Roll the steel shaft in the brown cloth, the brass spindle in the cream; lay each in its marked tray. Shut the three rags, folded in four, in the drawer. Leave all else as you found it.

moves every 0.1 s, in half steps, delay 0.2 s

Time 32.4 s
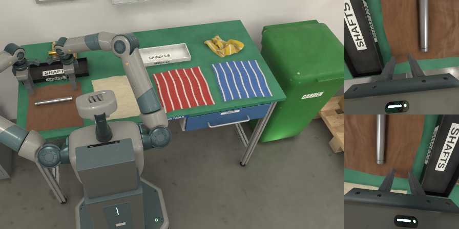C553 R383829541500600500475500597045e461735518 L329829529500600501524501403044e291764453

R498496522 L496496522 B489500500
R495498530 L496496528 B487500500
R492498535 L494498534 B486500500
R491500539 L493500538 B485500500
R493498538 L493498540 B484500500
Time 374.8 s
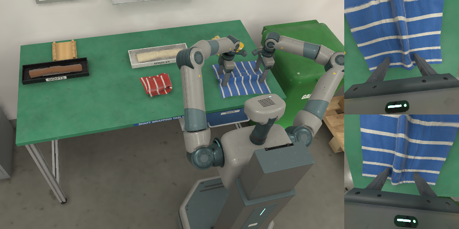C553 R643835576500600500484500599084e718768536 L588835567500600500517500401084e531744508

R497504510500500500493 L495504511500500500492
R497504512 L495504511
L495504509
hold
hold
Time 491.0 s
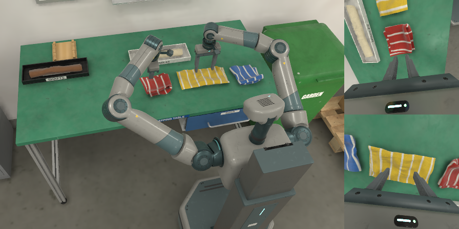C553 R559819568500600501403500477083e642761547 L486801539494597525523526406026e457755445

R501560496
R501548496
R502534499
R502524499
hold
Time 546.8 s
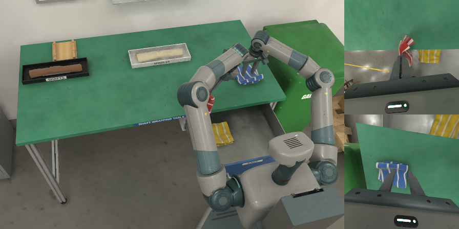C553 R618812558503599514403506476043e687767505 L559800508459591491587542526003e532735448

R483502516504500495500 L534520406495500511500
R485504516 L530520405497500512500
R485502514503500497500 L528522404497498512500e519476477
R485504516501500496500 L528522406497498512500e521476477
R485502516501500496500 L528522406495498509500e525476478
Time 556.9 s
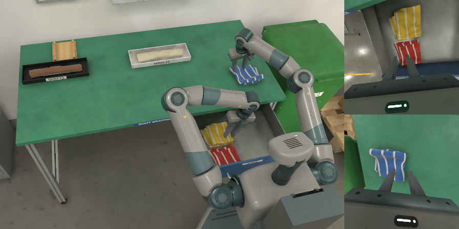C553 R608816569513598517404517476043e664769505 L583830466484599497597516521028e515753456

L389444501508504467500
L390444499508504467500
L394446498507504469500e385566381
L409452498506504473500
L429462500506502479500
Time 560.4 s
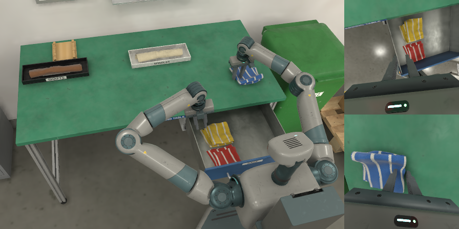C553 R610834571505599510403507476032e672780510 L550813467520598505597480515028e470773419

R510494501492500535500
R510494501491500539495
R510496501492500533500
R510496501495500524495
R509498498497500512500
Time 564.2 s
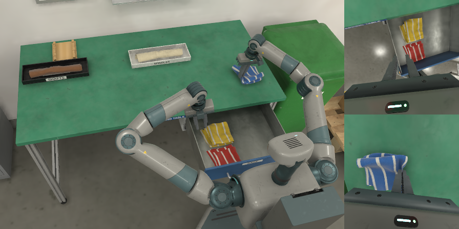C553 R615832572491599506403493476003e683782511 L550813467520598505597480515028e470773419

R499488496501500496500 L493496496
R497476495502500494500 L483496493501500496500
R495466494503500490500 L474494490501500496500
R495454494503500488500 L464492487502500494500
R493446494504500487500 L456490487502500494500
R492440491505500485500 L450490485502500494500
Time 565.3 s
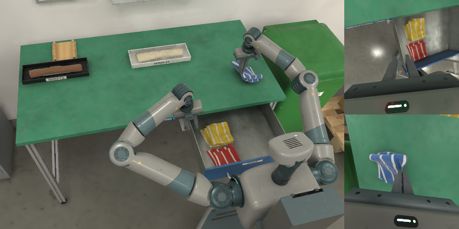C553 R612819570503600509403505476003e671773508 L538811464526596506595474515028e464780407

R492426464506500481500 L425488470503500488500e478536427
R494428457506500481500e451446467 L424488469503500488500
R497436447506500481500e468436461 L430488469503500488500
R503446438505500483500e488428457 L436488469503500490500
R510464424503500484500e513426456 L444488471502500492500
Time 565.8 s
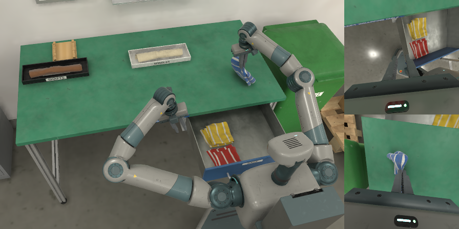C553 R610805565515598513405518476003e662764503 L524809459533594508593466514028e459787394

R519478414502500486500e530422455 L452490473502500492500
R526490403501502488500e540424455 L457490475502500494500
R528496398501502488500e545436459 L461492476502500494500
R529498394501502490500e544448465 L463492477502500494500
R529498394501500488500e537448461 L463492477502500494500
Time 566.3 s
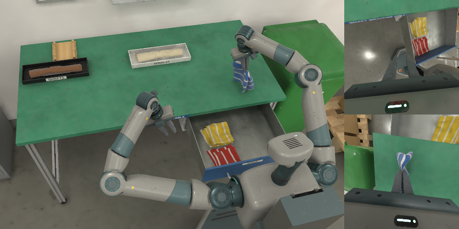C553 R612798551526595516407529477003e665749494 L512807454539591510591460514028e457792383

R529498394501500488500e528444454 L463492477502500492500
R528498396501500488500e522448452 L463492477
R528502398501500488500e518456459 L466492475502500494500
R527508400500500487500e515466465 L471494477502500494500
R528514404500502485500 L477494481
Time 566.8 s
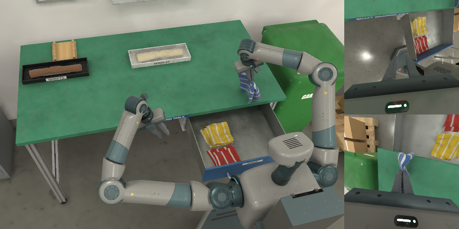C553 R617798531534592519410537478003e673737485 L505806449544589511588455513028e456796376

R525518407502502486500 L480496482499500496500
R525522409502502486500 L482498484499500496500
R524524411502500486500e495478476 L484498485
R524528417502500486500e490480478 L487498486501500496500
R523534428502500486500e483484480 L489498486
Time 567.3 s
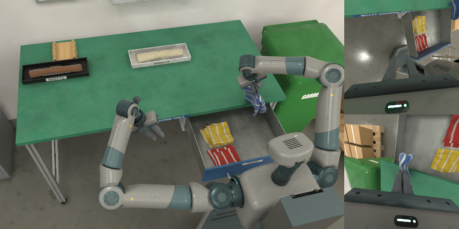C553 R621801512542589520414546479003e676731479 L499806446547588511587452513028e456798372

R521542444502500486500 L493498490
R521550458502500486500 L494498492
R517558476502500486500
R516564488503500488500
R516568496503500488500e463522520
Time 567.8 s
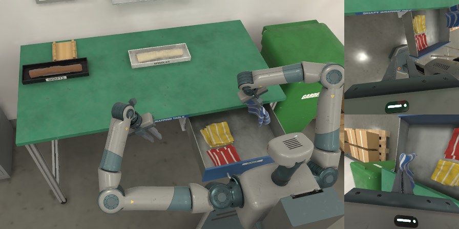C553 R625808499550584522418554479003e673728475 L497806444548587512586450512028e456800370

R515570500503500488500e461522520
R516570501503500488500
R515570500503500488500
R514564502503500488500
R512556501503500490500
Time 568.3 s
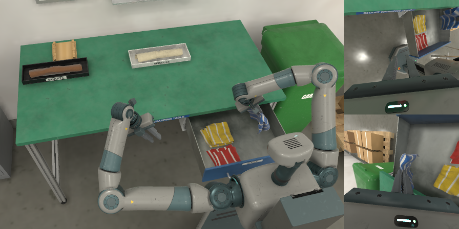C553 R628823498558578523424562481003e665733480 L497806443548587512586450512028e456800370

R510542501502500492500
R508530500502500494500
Re484508504
hold
hold
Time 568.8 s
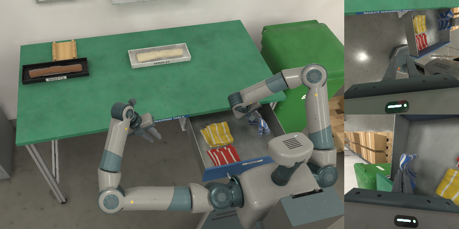C553 R630832499562574525428567482003e660737483 L497806443548587512586450512028e456800370

hold
hold
hold
hold
hold
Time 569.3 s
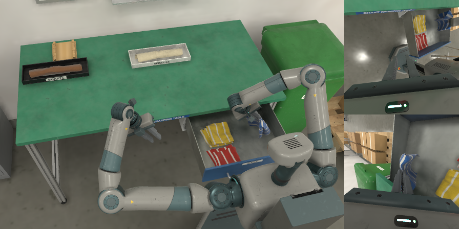C553 R630833499563574525428567482003e659737483 L497806443548587512586450512028e456800370

hold
hold
hold
R506500500
R512500503501500498500
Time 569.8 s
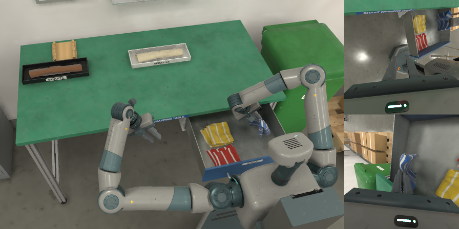C553 R630833499563574525428567482003e659737483 L497806443548587512586450512028e456800370

R523502507499502496500
R534504512500502492500
R545506517501502490500
R552506522501502488500e509508511
R549510518501502488500e503510511
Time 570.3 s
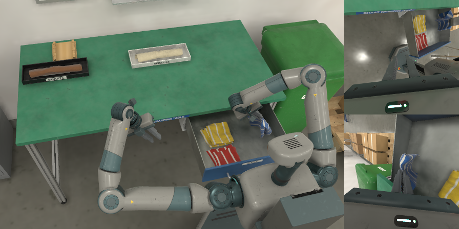C553 R633833500565572524430569482003e661737484 L497806443548587512586450512028e456800370

R542516512501504488500e495512511 L502498499
R529524502501502488500
R515530492501502490500
R503536484500500492500
R494540477502500494500
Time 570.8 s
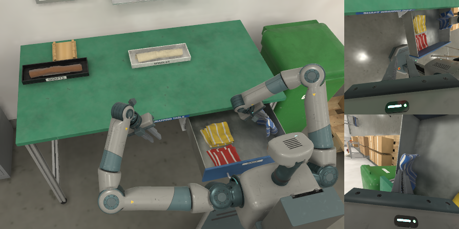C553 R641837503571566523436575484003e660740486 L497806443548587512586450513028e456800370

R489544474502500494500
R485544473
R482542470e451526504
R478540469499500502500e455524504
R475538470e458522502
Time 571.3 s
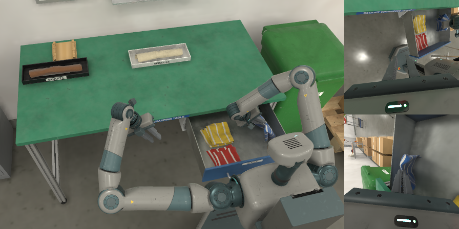C553 R639846498574563524439577485003e652745488 L497806443548587512586450512028e456800370

R474538469499500504500e459524505
R472540469498500506500e461526505
R472538469e462526503
R469538470498500506500e464526502
R469538470498500506500e464526502
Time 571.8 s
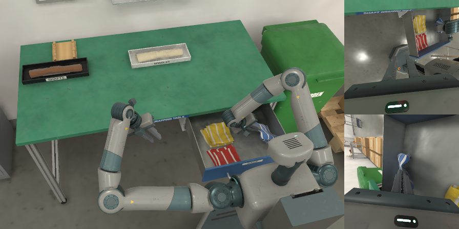C553 R634853493573565524437576484003e645748488 L497806443548587512586450512028e456800370

R467538470498500508500
R467536470498500508500
R467536471497500510500
R467534471e477538514
R466532473498500508500e484548525
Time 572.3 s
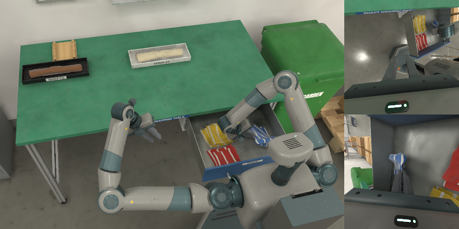C553 R627861487570568523434573483003e637754489 L497806443548587512586450512028e456800370

R466530473498500508500e483548522
R467528476
R467526478500500506500
R468522480
R472520481499500504500
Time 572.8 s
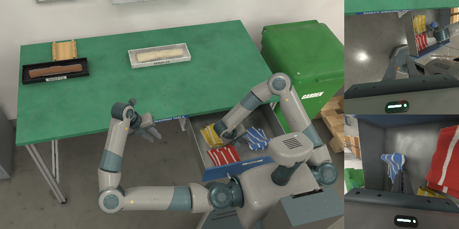C553 R621866482567571522431570482003e635761492 L497806444548587512586450512028e456800370

R481514486499500504500
R486510490
hold
hold
hold
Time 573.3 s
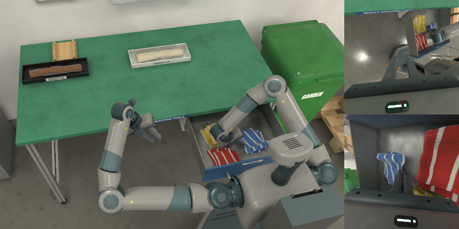C553 R616870480565573522429569482003e630764491 L497806443548587512586450512028e456800370

R501500498
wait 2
R502498499500500500490
hold
R504496499500500500510
R506494500500500500506
R508494500500500500510
R508494500
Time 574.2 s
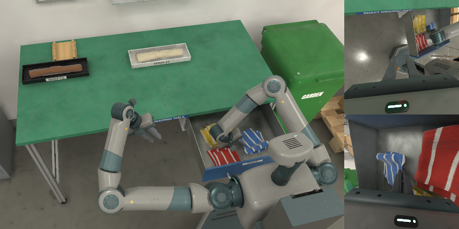C553 R615870479565573522429568482011e630764491 L497806443548587512586450512028e456800370

R508492500500500500507
R508492500
R506490500500500500503
R501486498
R495482496
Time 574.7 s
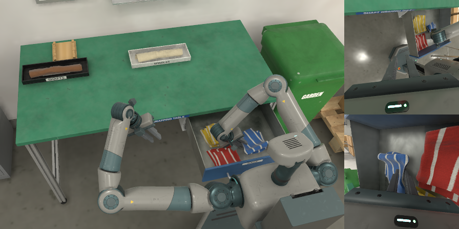C553 R617869480565573522429568482018e631764491 L497806443548587512586450512028e456800370

R487476494
R481474492
R478470491
R476470491
R476468489e489484482
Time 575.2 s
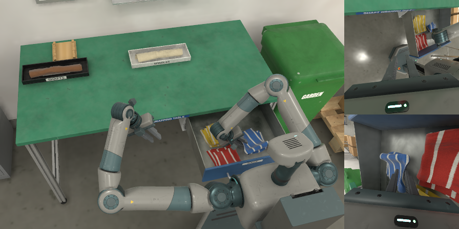C553 R615866479565573522429568482021e631762491 L497806443548587512586450512028e456800370

R479466492500500506503e502478486
R485460494499500512500e523468492
R494452498496500522500e557458504
R504444501493500531500e592450512
R512436503491500539506e623446520
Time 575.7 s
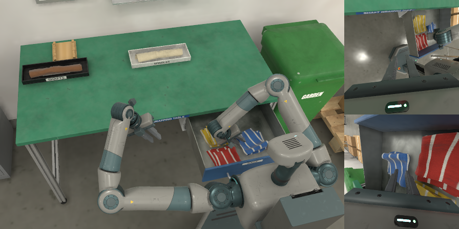C553 R610860478563574521428567482024e631758488 L496806443548587512586450512028e456800370

R517434507489502545500e646450522
R526434512488502547506e662458523
R536438519486500546500e679474523
R546442528488500547506e692488519
R555446533488500547500e704506514
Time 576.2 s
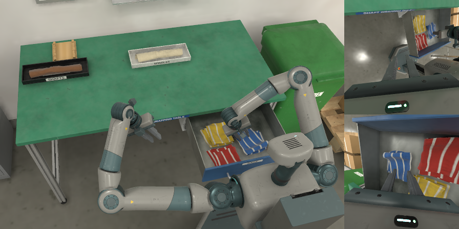C553 R612848479543589516414546479036e654748491 L497806443548587512586450512028e456800370

R560448538488500547505e707520506
R560450536489500545500
R555456533491500539503
R543466525493500529500
R528476517494500519500
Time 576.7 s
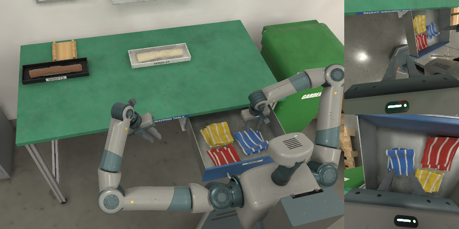C553 R622838485513599509404515476047e694748493 L497806443548587512586450512028e456800370

R516486509497500510500
hold
hold
hold
R506508495
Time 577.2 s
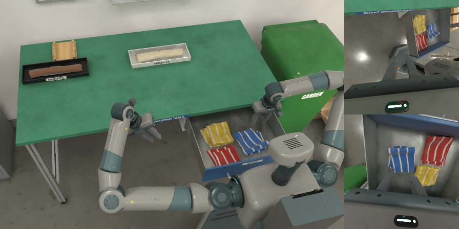C553 R627833489499600505403500476050e712753492 L497806443548587512586450513028e456800370

R509518490500498500500
R516536482498494499500
R520550475496490499503e507524512
R524562469496488499500e508528515
R526570468496488499500e508532517
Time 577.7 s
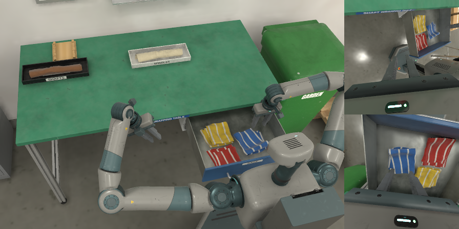C553 R628836487499600505403500474052e712754492 L497806443548587512586450512028e456800370

R527572466496488499500e505536520
R527572464496488499500e506538521
R527570464496488499500e504540522
R526568468496488499500e505538520
R522556473496490499500
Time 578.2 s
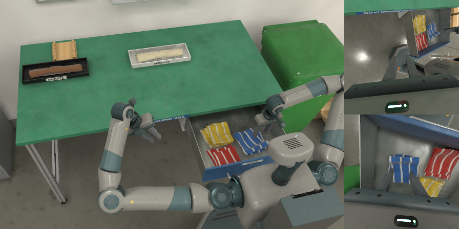C553 R633850481500600502406500466053e714760496 L497806443548587512586450512028e456800370

R516542480
R510524486498496499500
hold
hold
hold
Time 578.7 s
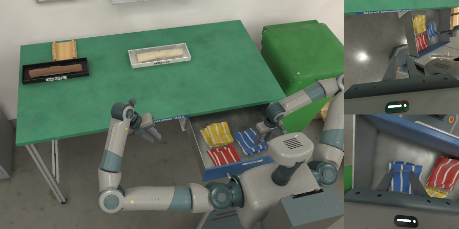C553 R636859477500600500408500461053e714766499 L497806443548587512586450512028e456800370

R502500499
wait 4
R502500501
hold
hold
R502502499
R503506497
R504510495
R504512493
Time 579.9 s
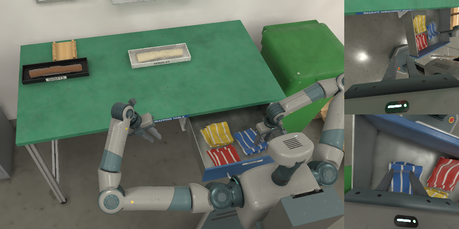C553 R636860477500600500408500461053e714767499 L497806443548587512586450512028e456800370

R504512493
R504514493
R504514495
R504514495
R504514495
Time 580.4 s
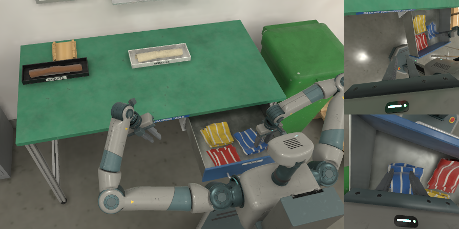C553 R637863476500600500408500461053e713768500 L497806443548587512586450512028e456800370

R504514493
R504514493
R504514493
R504514495
R504514495
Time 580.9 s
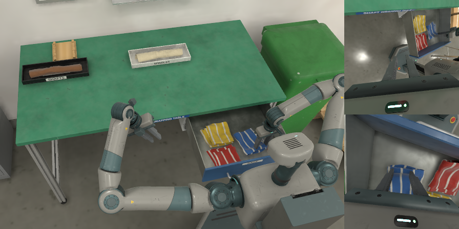C553 R637866475500600500408500461053e713770501 L497806443548587512586450512028e456800370

R504514493e496504505
R504514493
R504514493
R504514495
R503514497
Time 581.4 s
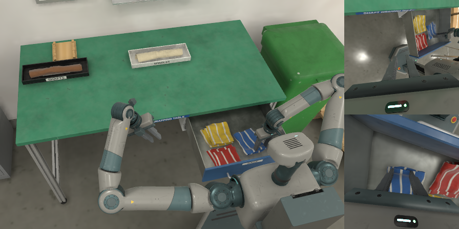C553 R638868474500600500408500461053e712771502 L497806443548587512586450512028e456800370

R503512497
R501512496
R501510496
hold
hold
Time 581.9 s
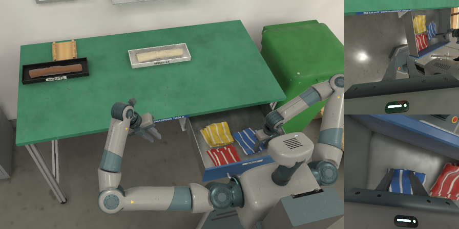C553 R638871474500600500408500461053e711773503 L497806443548587512586450512028e456800370

hold
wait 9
R502494499
R503486497
R503468497
R502454494498502501500
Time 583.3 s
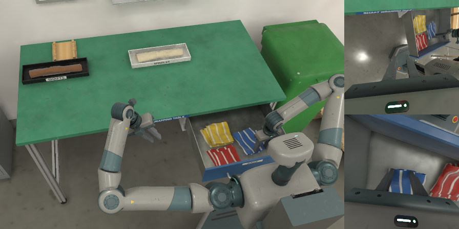C553 R638871473501600500408501461053e711773503 L497806443548587512586450512028e456800370

R502440494e517460476
R498436493
R489440488498504499500
R475450478498506499500
R455464468496510499500
